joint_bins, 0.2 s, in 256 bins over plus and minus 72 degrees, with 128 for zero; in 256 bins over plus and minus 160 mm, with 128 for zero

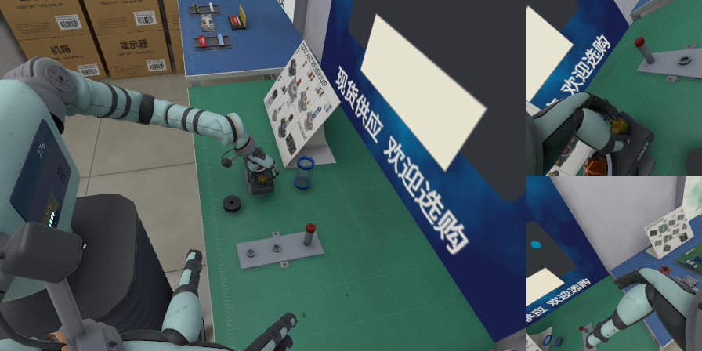R joints -3 93 54 129 -108 90 -89, 363 -303 529, 44 75 -48, 71 -63 -33, 81, tips 13 -10 103, 18 89 104, 3 90 105. L joints 30 42 -32 101 56 -78 49, 508 207 86, -1 1 -100, -96 27 1, 30, tips 13 -18 104, 20 -61 105, 5 -61 105. Torso joints 313. Base. Camera 352 -412 801, 17 65 -74, 98 -22 3

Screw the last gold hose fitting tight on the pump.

128 128 128 128 128 128 128 255 128 128 128 128 128 128 128 128 128 127 113 131 129 110 94 177 95 128 128 128 128 128 128 128 128 128 128 128 128 128
